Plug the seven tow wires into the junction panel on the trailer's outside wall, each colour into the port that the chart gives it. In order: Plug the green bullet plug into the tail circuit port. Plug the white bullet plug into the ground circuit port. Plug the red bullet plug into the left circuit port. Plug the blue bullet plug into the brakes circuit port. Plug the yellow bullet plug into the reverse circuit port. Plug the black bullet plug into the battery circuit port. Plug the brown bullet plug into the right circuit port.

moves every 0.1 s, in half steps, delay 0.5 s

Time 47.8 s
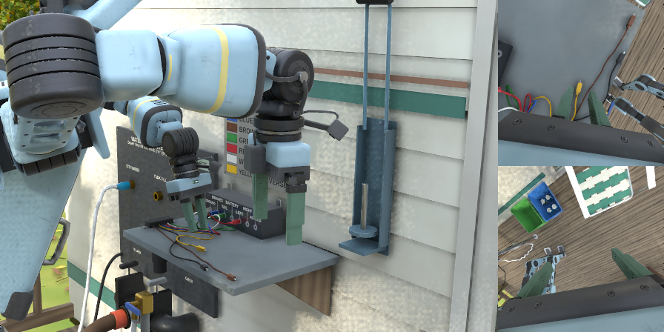C513 R506573475500600500536500407110e443513430 L466627637522596481435500424029e401547697

L502536501
L499524502
L499514502
L502506501
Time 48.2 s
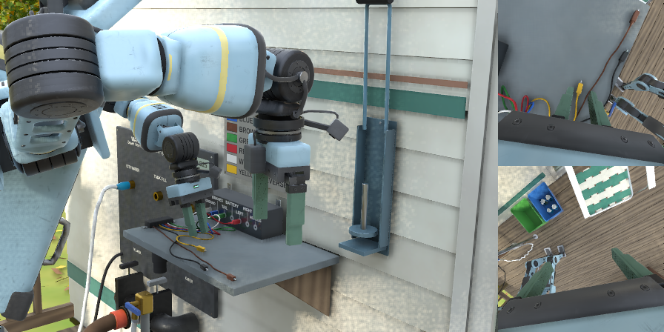C513 R506573475500600500536500407110e443513430 L466632638522596481434500425029e402550697

hold
L500500500
hold
hold
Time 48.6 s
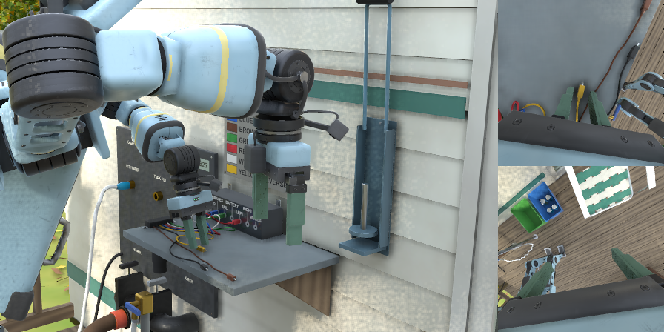C513 R506573475500600500536500407110e443513430 L467639638522596480433500426029e403553696

L500500500500502500471
hold
hold
hold
hold
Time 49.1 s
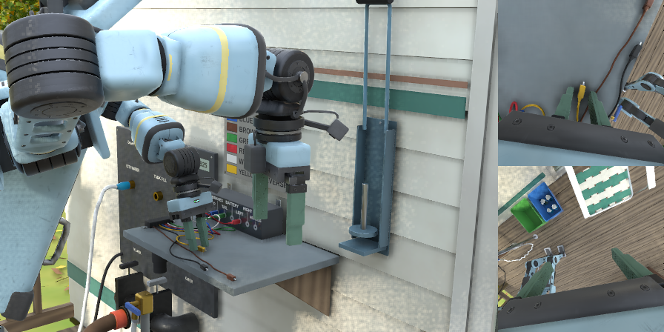C513 R506573475500600500536500407110e443513430 L467640638522596480433500426029e403554696

hold
L500486500500498500500
L502464501500494500500
L505450502500482500500e490474507
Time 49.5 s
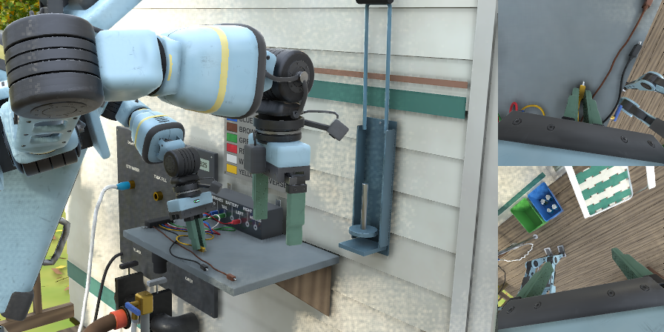C513 R506573475500600500536500407110e443513430 L467640638522596480433500426010e403554696

L508450506500464500500e494474504
L513452510500452500500e497480503
L518456513500448500500e502484501
L525462518500448500500
L534468522500448500500
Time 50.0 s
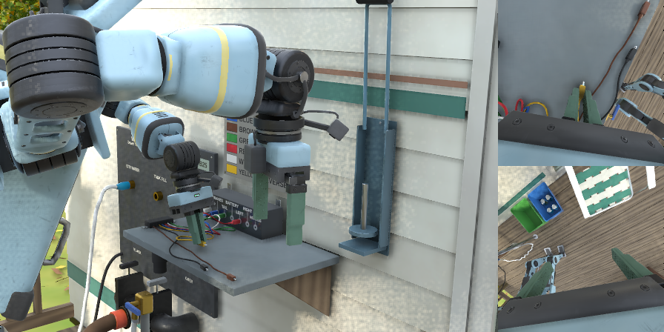C513 R506573475500600500536500407110e443513430 L467633638523596482437500422010e402551697

L539480525500448500500
L543488526501446498500
L542496528501446498500
L542504528500448500500e532500484
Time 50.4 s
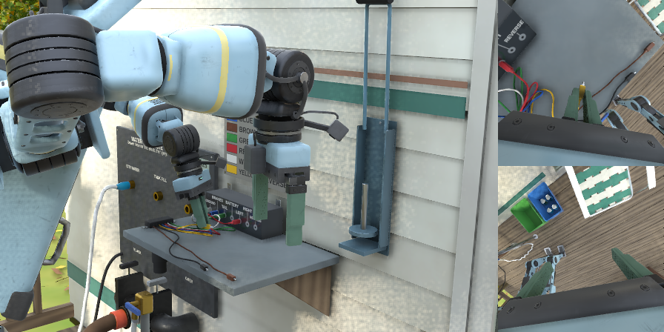C513 R506573475500600500536500407110e443513430 L471623641528596491470500405010e402547697

L539512526500448500500e535502481
L535522525501448498500e536510479
L529536522501448498500
L526544521500450500500
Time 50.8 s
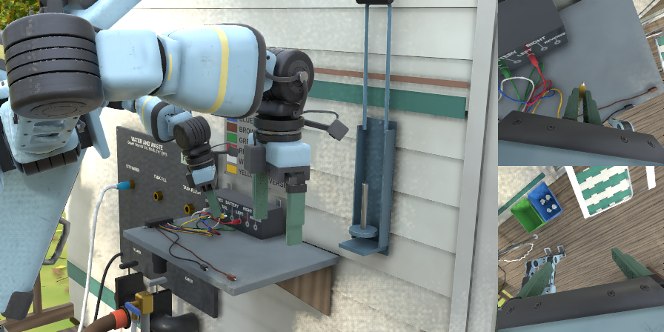C513 R506573475500600500536500407110e443513430 L479621646529596501505500400010e406547695

L526544521500462500500
L530536525
L529524524
L519512515500500500500
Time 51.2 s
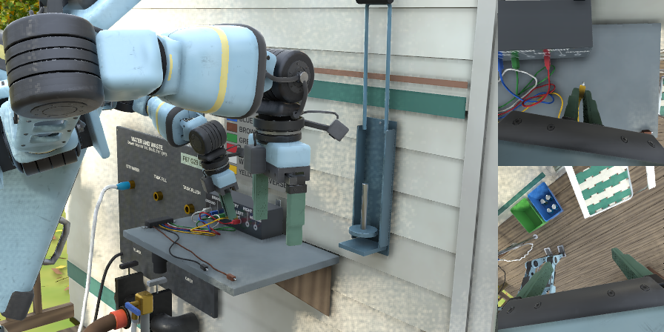C513 R506573475500600500536500407110e443513430 L487624652527596512543500410010e413548692

L512504508
L505502502
hold
hold
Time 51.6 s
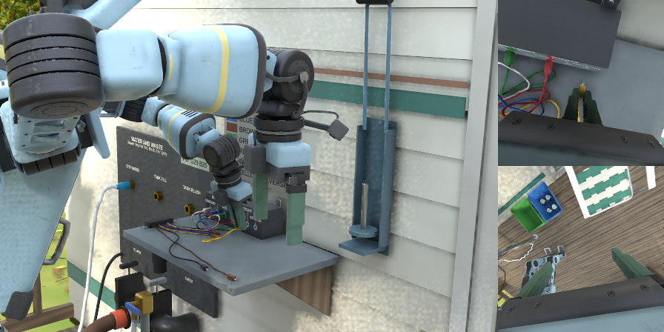C513 R506573475500600500536500407110e443513430 L493633657523596518562500421010e419554688

L505498504
L509498509500498500500
L513498510
L513500510
L513500510
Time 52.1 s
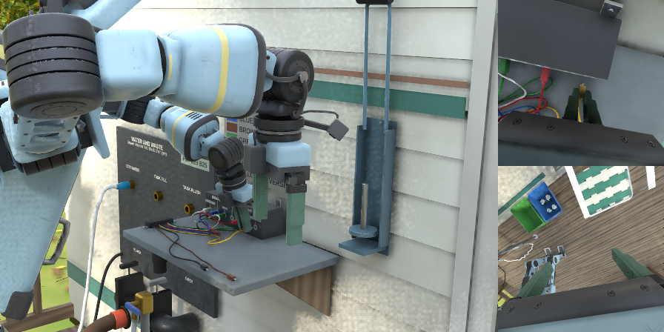C513 R506573475500600500536500407110e443513430 L495634658523596518562500421010e420555687

L515498511
L519498515
L524498520
Le506492496
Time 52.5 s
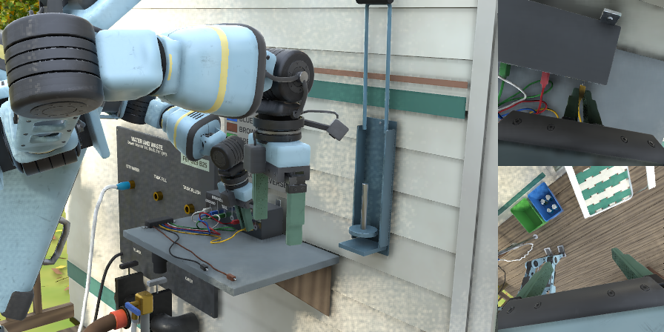C513 R506573475500600500536500407110e443513429 L497634660523596518562500422010e421555686

hold
hold
hold
L518498513
